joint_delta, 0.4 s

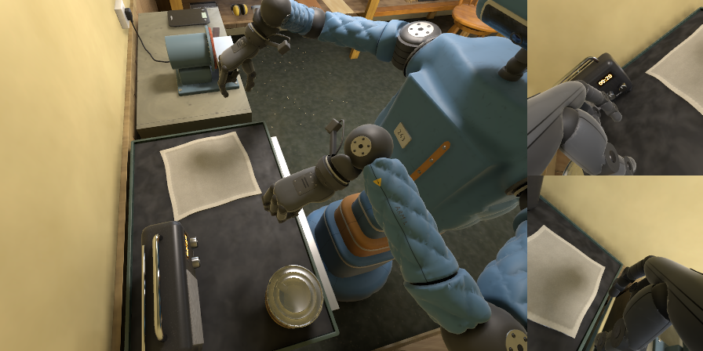R joints 78 53 -51 108 61 -90 41, 555 -288 195, 3 0 -100, 100 4 3, 33, tips 17 11 124, 26 78 125, 6 44 75, -13 40 67. L joints 91 29 -72 112 54 -100 76, 521 91 175, 3 0 -100, -100 -5 -3, 33, tips 17 -11 124, 26 -78 125, 6 -44 75, -13 -40 67. Torso joints 404. Camera 644 303 670, -17 -51 -84, -97 25 4

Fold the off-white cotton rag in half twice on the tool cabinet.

R431516470497449605495496t500504500i500499500m500500500r500500500 L466359444387409520552496t500496500i500501500m500500500r500501500
